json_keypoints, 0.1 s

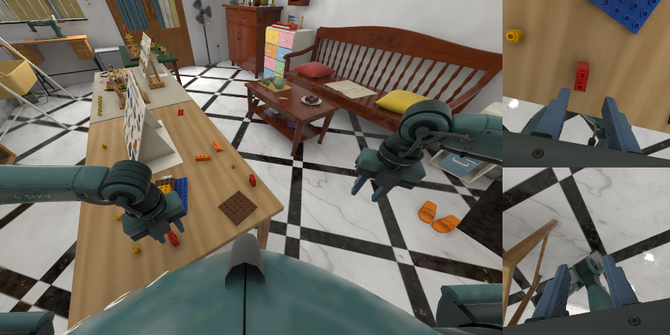R 358 -307 145, 0 0 -100, -45 -89 0, 39. L 296 202 76, 0 0 -100, 53 -85 0, 39. Base. Head -1 46. Camera 110 -2 508, 69 -2 -72, -3 -100 0
{"right": {"points": [358.5, -307.1, 265.3, 371.1, -281.1, 145.2, 344.8, -333.4, 145.4]}, "left": {"points": [295.3, 201.9, 195.9, 311.4, 176.8, 76.0, 280.1, 226.4, 75.8]}, "base": [0.0, 0.0, 0.000], "head": [-0.026, 0.804]}

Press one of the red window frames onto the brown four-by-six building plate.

{"left": {"points": [298.6, 211.8, 186.9, 315.3, 187.2, 67.0, 282.7, 235.9, 66.8]}, "base": [0.1, -0.1, 0.000]}
